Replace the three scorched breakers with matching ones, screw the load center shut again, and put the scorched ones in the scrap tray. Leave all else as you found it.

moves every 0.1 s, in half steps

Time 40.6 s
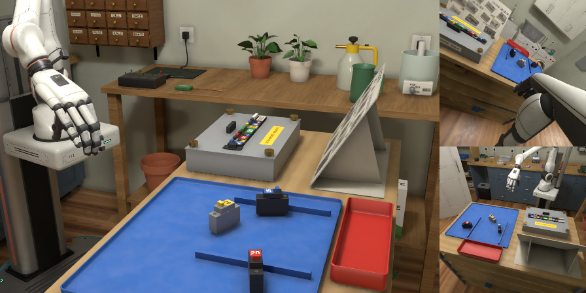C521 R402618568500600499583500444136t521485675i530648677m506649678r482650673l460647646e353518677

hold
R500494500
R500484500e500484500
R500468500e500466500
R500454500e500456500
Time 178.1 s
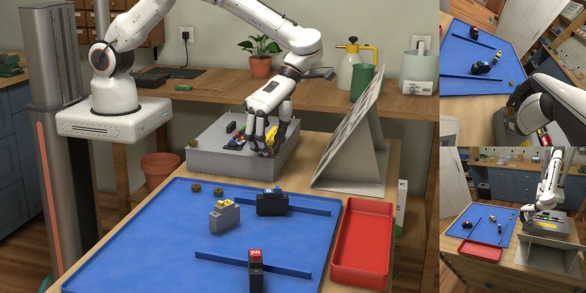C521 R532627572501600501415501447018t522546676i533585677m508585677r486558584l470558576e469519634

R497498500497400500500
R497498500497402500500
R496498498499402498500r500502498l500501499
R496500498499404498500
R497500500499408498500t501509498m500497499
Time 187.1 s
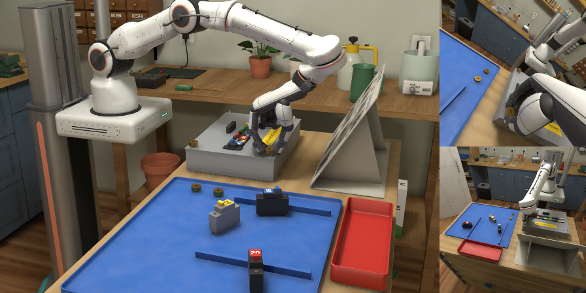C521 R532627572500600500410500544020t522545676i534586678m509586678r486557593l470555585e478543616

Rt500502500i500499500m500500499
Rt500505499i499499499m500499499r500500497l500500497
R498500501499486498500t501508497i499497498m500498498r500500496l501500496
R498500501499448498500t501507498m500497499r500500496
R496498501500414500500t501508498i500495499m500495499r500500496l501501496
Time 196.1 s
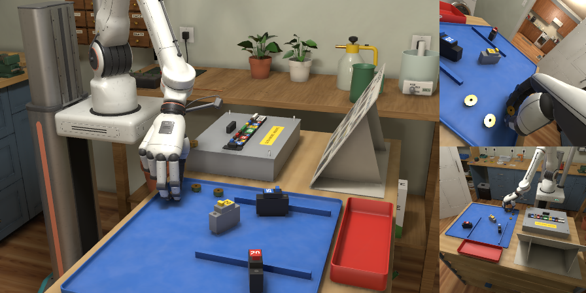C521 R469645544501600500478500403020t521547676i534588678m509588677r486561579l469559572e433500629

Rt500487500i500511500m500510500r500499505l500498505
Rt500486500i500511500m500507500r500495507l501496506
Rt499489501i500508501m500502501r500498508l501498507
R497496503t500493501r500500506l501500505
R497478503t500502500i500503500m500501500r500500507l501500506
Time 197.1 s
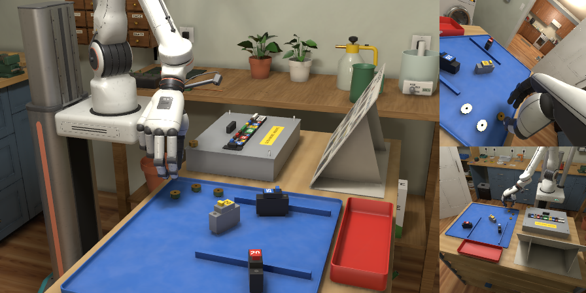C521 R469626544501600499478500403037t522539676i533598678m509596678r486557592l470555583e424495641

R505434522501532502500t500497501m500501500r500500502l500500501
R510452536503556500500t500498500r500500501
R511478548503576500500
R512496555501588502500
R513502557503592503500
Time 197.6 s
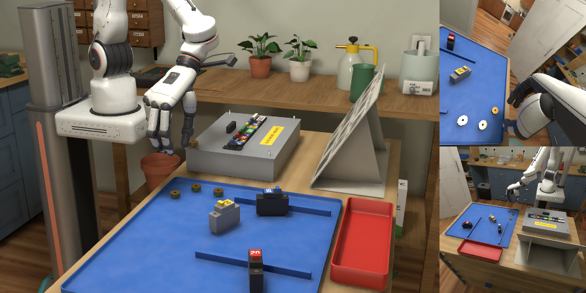C521 R471616554501600498429500430041t521536677i534598678m509597678r486557594l469555584e428495642

R513500557504592502500
R513502557503592500500
R513502557503590500500
R512502558506592501500
R511502556504592499500
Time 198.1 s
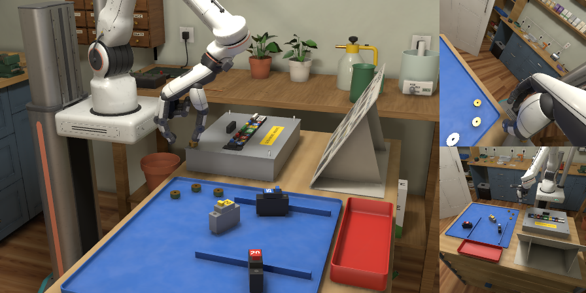C521 R475616569500600498400501508041t521536677i534598678m509597678r486557594l469555584e440501633

R512502555504592499500
R512500558504592499500
R511500556504592499500
R509500555503588497500
R509502555503586497500
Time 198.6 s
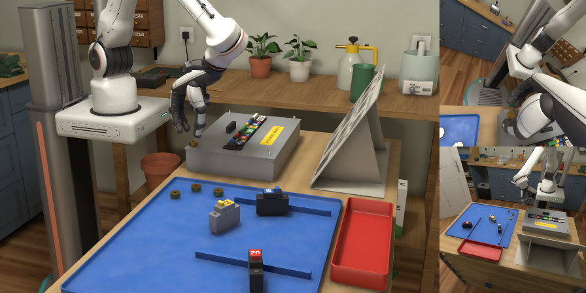C521 R478616584500600499441501581041t521536677i534598678m509597678r486557594l469555584e440503628

R507508546503572497500
R503520526503542497500
R502524512503518497500
R499516506
hold
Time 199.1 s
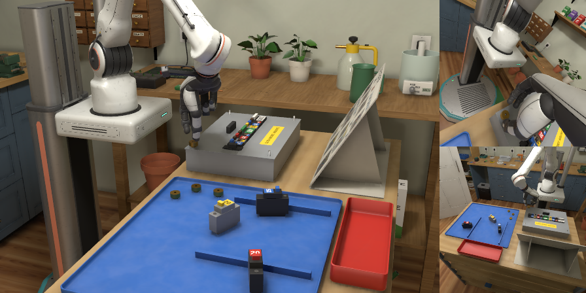C521 R480621591500600500474500597041t521536677i534598678m509597678r486557594l469555584e437502627

hold
R498500501
hold
hold
hold
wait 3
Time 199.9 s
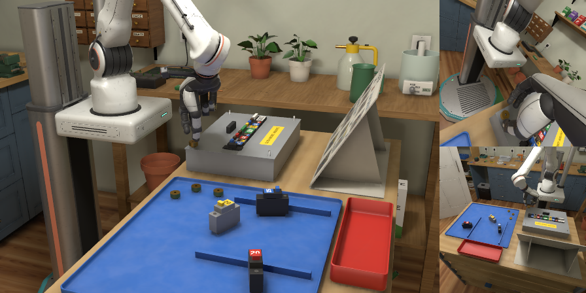C521 R480621591501600500474500596041t521536677i534598678m509597678r486557594l469555584e437502627

R497510497t500502500i500498500m500499500
R498520494498500501500t500506499i499496499m500497499r500500498l501500499
R499526496t500502500i500498500m500499500r499500500l501500500
R500526500t500506499i500497499m500497499r500500498l501500499
R498522501t500498500i500501500m500500501r500500501l500500501
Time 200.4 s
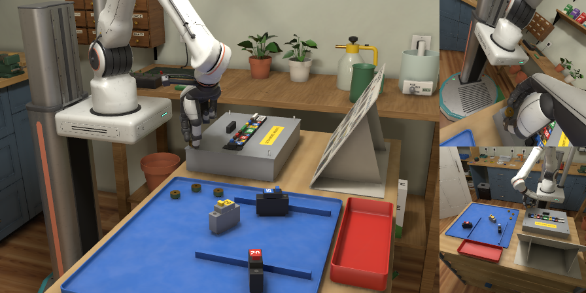C521 R480627590500600500474500596033t522540676i534594678m509595677r486557593l470555584e439504625

R497516503
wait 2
Rm500502501
hold
Rt500501500i500499500m500499501
R500500500i500500501m500500501
R500496500t501507499i500498500m500498500r500500497l500501498
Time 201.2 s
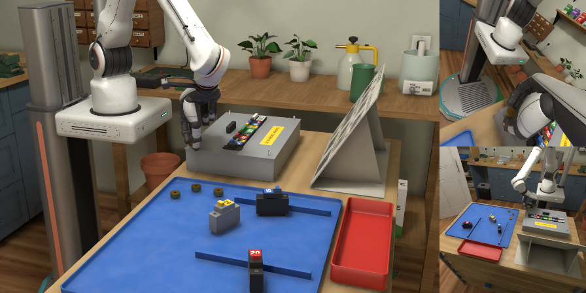C521 R479628590500600500474500596035t521538676i533595678m509593678r486557594l470555585e439504624

Rt501513497i499494498m500494498r500500496l501500496
Rt501519495i499490497m499491496r500500496l501501496
Rt501515496m500492497r500500496l501501496
R497498503i500495499m500495499r500500496l501501496
Rt501512497r500501496
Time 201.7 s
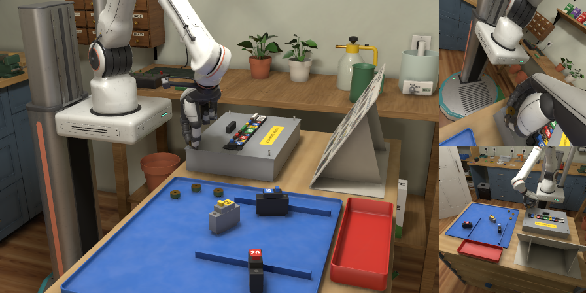C521 R480628590500600500474500596018t522548674i533587676m509587675r486557588l470557580e439504624

R497498503500494500500i500496500m500495499r500501496l500501497
R497498503500458500500t501513496m500494498r500501496l500501497
R497498503500420500500t501514496i499495499r499501496l500501497
R497500503500400500500m500493498r499501496l500501497
R497500503498398501500i499495499
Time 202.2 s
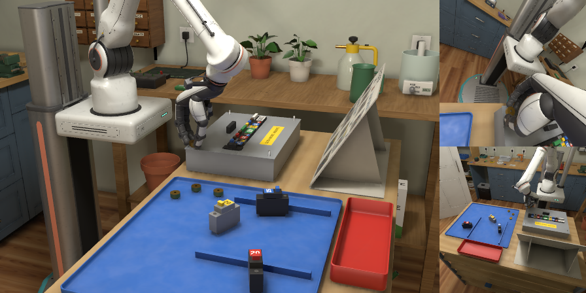C521 R480628590501600500431501572017t522548675i533586676m509587676r486558582l470558574e444504628

R496498501497398503500t501515496r500502498l500501498
R496500501498400504500
R496500498500400503500
R496500498498398501500t502517495r499502499
R496500498498400501500
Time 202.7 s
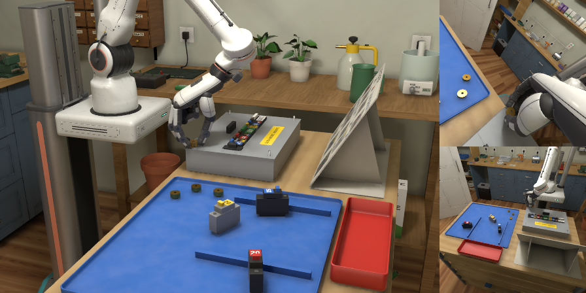C521 R480627590501600500401501483017t521547675i533585677m509586676r486560580l469559572e441499641

R496500498498400501500
R495500497498400501500
R495500497497408500500
R495500497497442500500
R495502497499480498500
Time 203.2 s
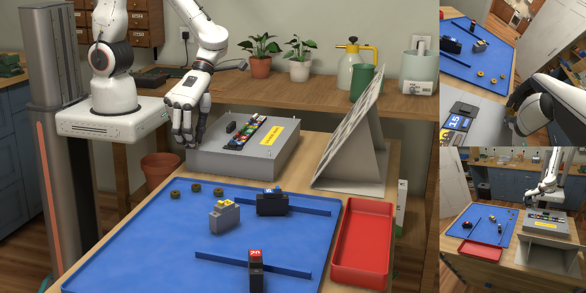C521 R480627591500600500446500416017t523546676i533585677m509585676r485561579l469559572e425493653

R496502495
hold
hold
Rt500509497i500499499m500497499
R496500498500508500500t500499500i500499500m500499500
R497500497500542500500i500501500m500501500
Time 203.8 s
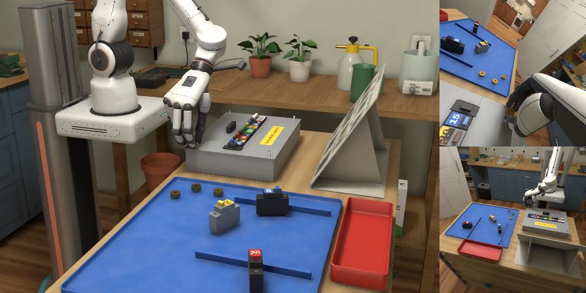C521 R480627591500600500445500416019t523545676i533585677m509585676r485561579l469559572e424493653

R497500497500582500500t500499500i500502500m500502500
R499502498500600500500t501500500m500503500
R499502498500602500500t501500500i500502500m500502500
R499500498500602500500
R500500500502602499500t501501499
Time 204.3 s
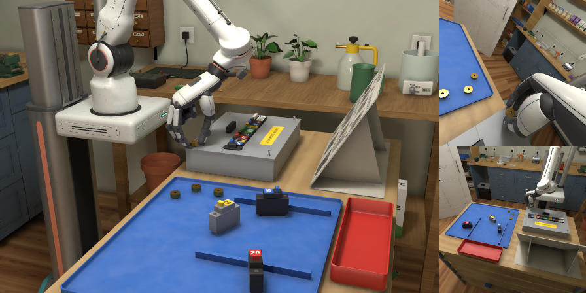C521 R479627590500600499403500476024t522542676i533587677m509588676r485561579l469559572e441499641

R498500501502604499500
R498500501502602499500t499500500i500502501m500502501r501498505l500498504
R500500500502602499500l500498505
R497500500502602499500t499500501r501498503l500498503
R497498500502602499500t500499500i500501500m500502500r500499505l501498504
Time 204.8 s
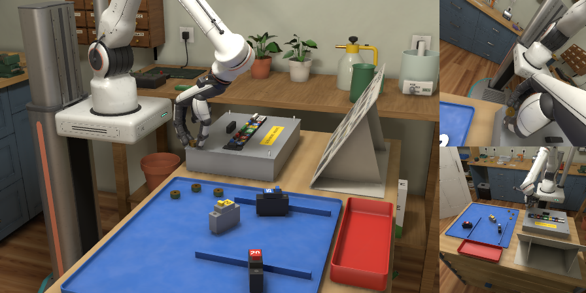C521 R479628590499600498431500572025t522543676i533589678m509590677r486559584l468557576e444504628

R500498500502594496500t500501501i501499501m500499501r500498510l502498508
R500498500502564496500t500504501i501497501m500496501
R498496501500532497500i501496500
Rt500502500i500494500m500495500
R498500501502504499500t500504499i499497499m500499499
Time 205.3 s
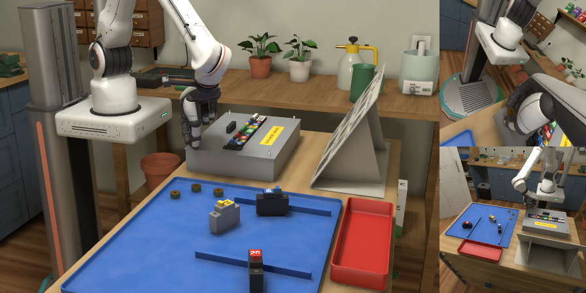C521 R479627590499600499473501596021t521544677i534587678m509587678r486557594l470555584e439504625

R498500501t501509497i499497499m500498498r499500497l500501497
Rt501510497m500498498r500500496l501500496
Rt501510498i499496499m500496499r500500496l501501496
Rt501511498i499495499m499495499r500500496l501501496
R498498501500478500500t501512497i499494498m499494498r500500496l501501496
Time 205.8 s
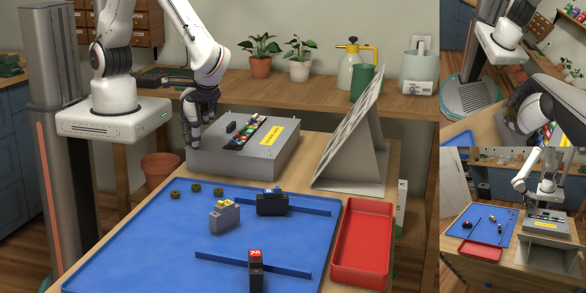C521 R479628590500600500474500597019t521546677i533585678m509586678r486557590l470556580e439504624

R498498501500436500500t501513496r500500496
R500498503500408500500r500501496l500501497
R500500503500400500500r499501496l500501497
R498500501498398501500r499501496l500501497
R498498501498396501500
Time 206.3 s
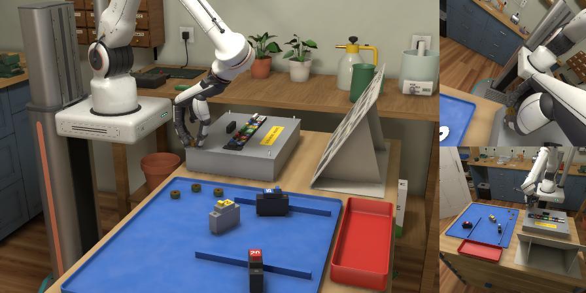C521 R480628590501600500418501558018t522546677i533585678m508586678r486558583l470558575e445503631

R497498500500398503500t499513496r500502497l500501498
R497498500498398504500
R497498500497398503500
R496500501498398501500r499502499l500501499
R494500499498398501500
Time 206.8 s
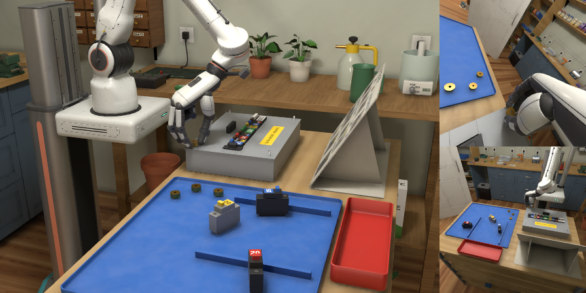C521 R480628590500600500410500456018t521546676i533584677m508585677r486560580l469559572e437497646

R494500499498398501500
R496500501500422500500t500507498i500498499m500498499
R496500501500462500500t500501500i500501500m500501500r501499500l500499500
R496498498497512500500t500499500i500501500
R496498498497562500500t499499500i500502500m500502500
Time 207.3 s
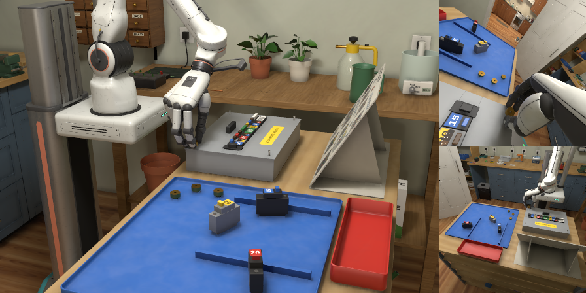C521 R480627590500600500445500416020t522544677i534585677m508585677r486560580l468559572e426493652

R499500498500594500500t499499499i500503500m500503500
R502502499500602500500t500499499i500503500m500504500
R500502500500602500500t500498499i500503500m500504500
R498500501500600500500
R499500498502600499500t500499500i500502500r499499502l501500502
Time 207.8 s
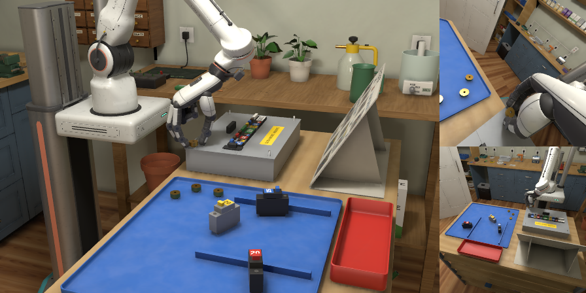C521 R479627590500600498400500496028t521541676i533589677m508591677r487560580l468559572e442500640

R499500498502602499500i500502501r500496504l502496504
R500500500502600499500i500502501m500501501r500498508l501498507
R498498501502600499500t500501501r500499506l500499505
R497498500502602499500i500501500r500500504l500500503
R497498500502602496500r500500503l500501504
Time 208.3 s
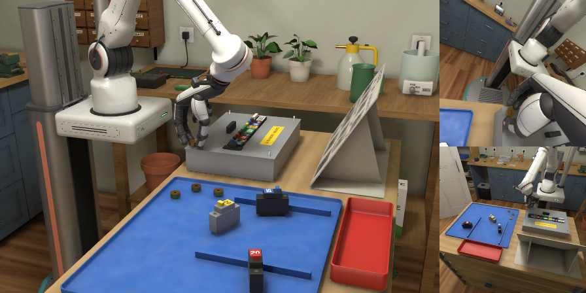C521 R479628590499600499438500578029t521541677i534591678m508592678r486557588l469556579e444505627

R500498500502580496500t501505500i500494500m501494500r500500506l501499506
R498498501500548497500t501506500i500494500
R498498501500520497500t500506500i500494500m500494500
R498498501t500502499i500499499m500499499
Rt501507498i500497499m500498499r500501498l500500498
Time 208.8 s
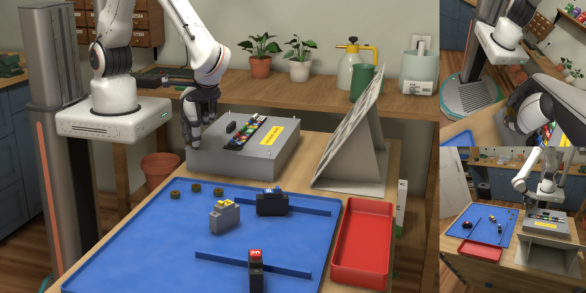C521 R480627590500600499474501596021t521544677i534586678m509586678r486557593l470555585e439504625

R498500501500500500500t502511496i499495498m500496497r500500496l501500496
Rt502513497m499495498l501501496
R498498501i499494498m499495498r499500496l501501496
R498498501500478500500r499500496l501501496
R498498501500438500500t501512497r500500496
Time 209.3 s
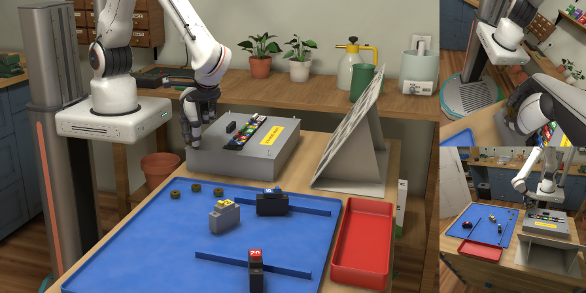C521 R479628590500600500472500596018t521546677i534585678m508585677r486557588l470556580e440504625

R498498501500408500500r500501496l500501497
R498498501498398501500r500501496l500501497
R498498501498398501500
R497498500500398503500r500501497l500501497
R497498500500398503500
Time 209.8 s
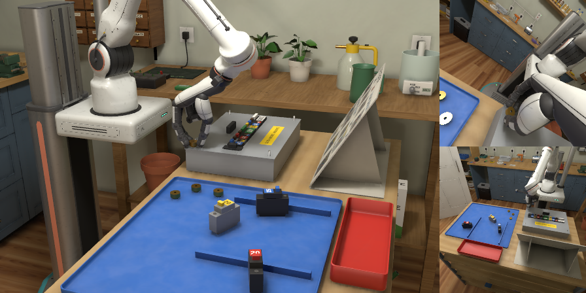C521 R480628590501600500405501531018t521546677i534585678m508585677r486558582l469558575e444502634

R497498500498400501500r500502498l500501498
R497498500498400501500
R496498498498400501500r499502498l500501499
R496500498497402500500
R496500498497402500500
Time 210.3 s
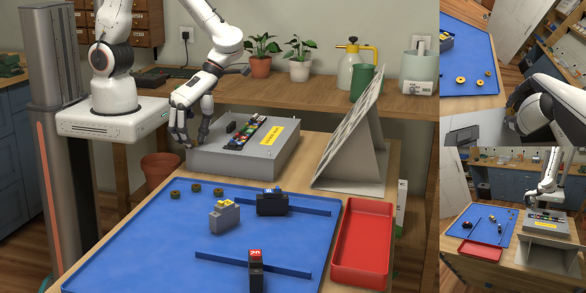C521 R480627590500600501420501440018t521545677i534584677m508584677r486560580l469560572e433495648

R496500501498422501500t500507498i499498499m500499499
R496500501498464501500t499500500i500501500m500501500r501499501
R496498498497514500500t498499500i500501500m500502500
R496498498499564498500t498498500i500502500m500502500
R499500498499594498500t499499499i500503500m500503500
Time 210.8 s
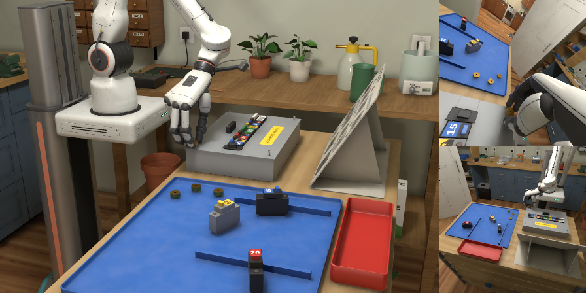C521 R479627590500600499437500423021t522543677i534585677m508585677r487559580l469560572e429494651

R502502499500602500500t500499499i500503500m500503500
R500500500501604502500t501498499i500503500m500504500
R497500500503602500500t500498500i500503500r499499503l501498503
R499500498502600499500m500503501r500497504l500498504
R500500500502602499500r499498508l501497508
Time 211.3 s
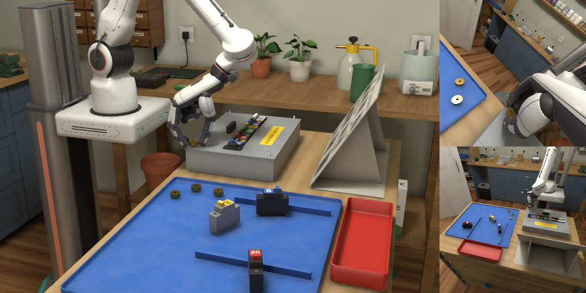C521 R479627590500600499401500515029t521540676i534591677m508590677r486558583l469558575e444501637

R500500500502600499500t500501500i500501501m501502501r500499505l500499505
R498500501502600499500r500500504
R498498501500600497500r500500503l500500502
R498498501500600497500l501500502
R500498500502582496500t500504500i500494500m500495500r500500505l501499504
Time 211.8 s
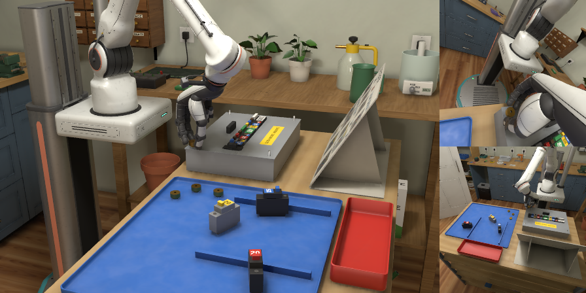C521 R479628590499600498453501588030t521541676i534592678m509592678r486557590l469556581e442504626

R500498500502550496500
R500496500500520497500t500504500i500494499m500495500
R500498500502506499500t500504500i500495499m500495500
Rt500501499i499497499m500499499r500501500
Rt501505498i499497499m500499499r500501497l501500498
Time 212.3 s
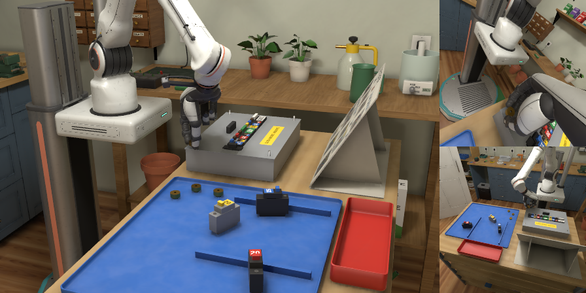C521 R479627590500600500474500597019t521545677i534585678m509585678r486557594l470556584e439504624

R498498501t501507498i499496499m500498499r500500496l501501496
R498498501499478498500r500500496
R498498501499436498500r500500496l501501496
R498498501500408500500t500507499i499495499m499497499r499500496l501501497
R498498501500400503500t500509498r499500496l500501497
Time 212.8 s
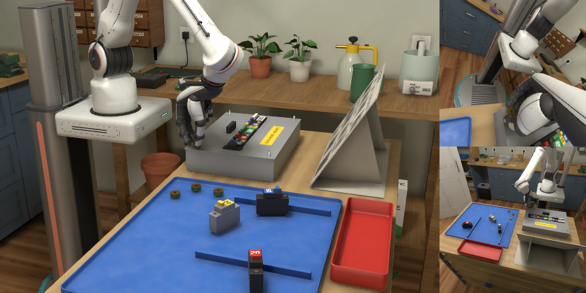C521 R479627590501600500446501584018t522546676i534584678m509585677r486557588l470557579e443504627

R498498501500398503500t500510497i499494498m500496498r500501496l500501497
R498500501498398501500t500511497r500501496l500501497
R497500500498396501500t500512497i499493498m500495498r500501496l500501497
R497498500497398503500r500501496l500501497
R497498500497400503500i499494499l500501497
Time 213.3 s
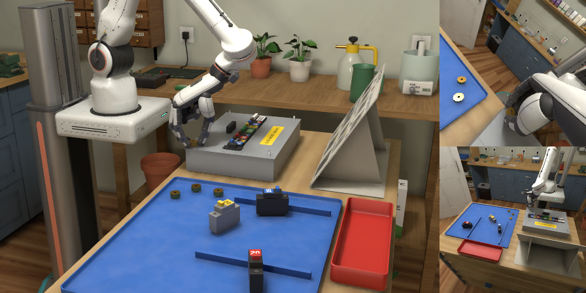C521 R480627590501600500400501493016t521546676i534583678m509584677r486558582l469559574e442500640

R497498500498400501500r499502498
R497500500498400501500
R497500500498402501500
R497500500500422500500t501506498i500498499m500498499
R496500501499462498500t500501500i500501500m500501500r501499500
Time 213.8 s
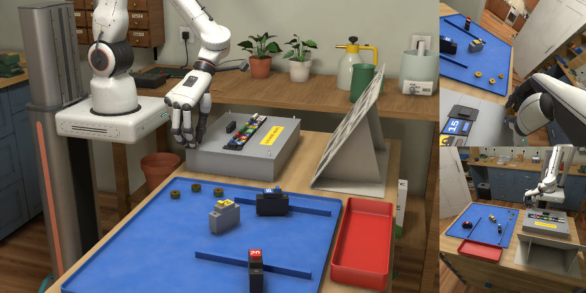C521 R480627590500600500444500417016t521545676i534583678m508584677r485560580l469560572e426493652

R497500500497514500500t500499500i500501500
R497498500497566500500t499499500i500502500m500502500
R499500498500594500500t499498500i500502500m500503500
R499502498502600499500t500498500i499502500m500503500
R499502498500602500500t501496500i499507500m500505501r500499503l501497503
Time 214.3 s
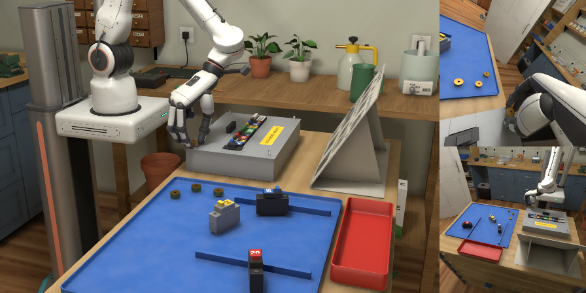C521 R480627590500600499413500450023t520542677i534585678m508586677r487559580l469559572e437497646

R498500501501602502500t501497500i500506500m500504501r499499509l501497507
R500500500503602500500t501500500r499499507l500498505
R500500500502602499500m500502500l500499503
R499500498502600499500r500500503l500500504
R497498500500600497500l500500504
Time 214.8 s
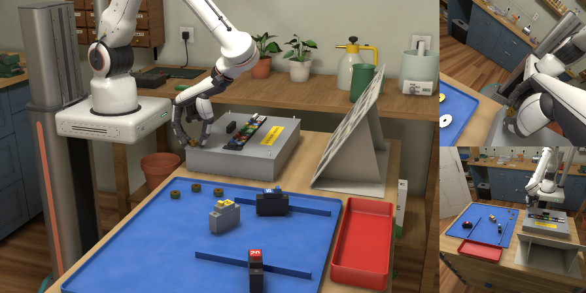C521 R479627590499600499413500550030t521541677i534592678m508592678r486557588l469556579e445504631

R498498501500600497500r500500503l500501504
R498498501500602497500r500500503l501500502
R500498500502582496500t500505500i500494500m500495500r500500504l501499503
R499496498502548496500
R498496501500520497500t500505500i500494500
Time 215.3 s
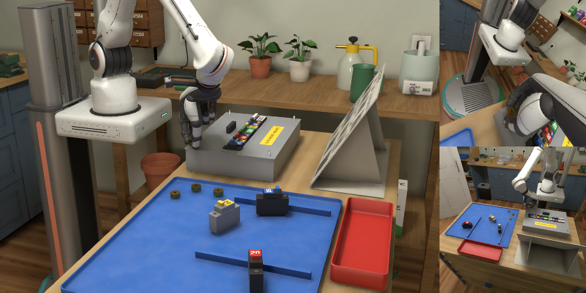C521 R479627590499600499471501596022t522544677i534587678m508588678r486557593l470556584e439504625

Rt500505500i500496500m501495500
R498498501502502499500t500502499i500498499m500500499
Rt500506498i499497499m500499499r500500498l501500498
Rt500509497i499496498m500497498r500500496l501501496
R498500501500476500500r500500496
